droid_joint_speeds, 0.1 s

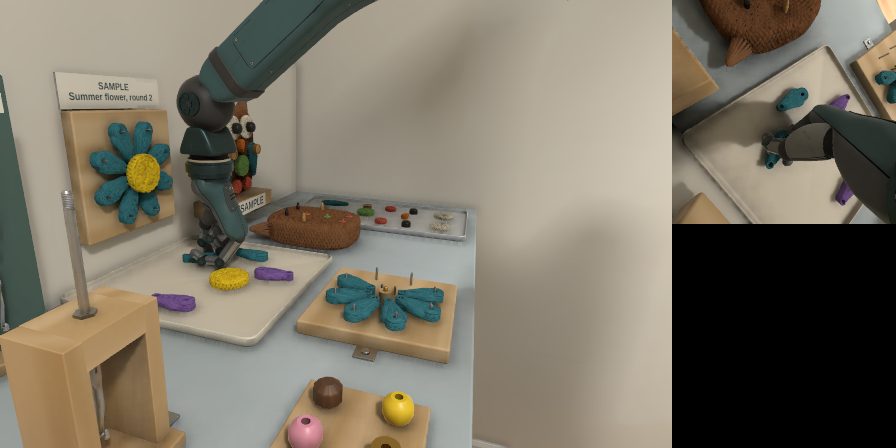R joints -19 78 50 52 167, 703 218 14, 51 32 -80, -67 -43 -60, 0, tips 45 52 116, 21 42 63, 5 41 109. Torso joints 717. Base. Camera 154 565 259, 60 -75 -29, -78 -63 3

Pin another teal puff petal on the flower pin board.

[0.01, -0.06, 0.05, 0.01, -0.01, 1.00, 0.009, -0.001, 0.000, 0.000, 0.000, 0.000, -0.001, -0.015, -0.004, 0.000, 0.000, 0.000, 0.00]
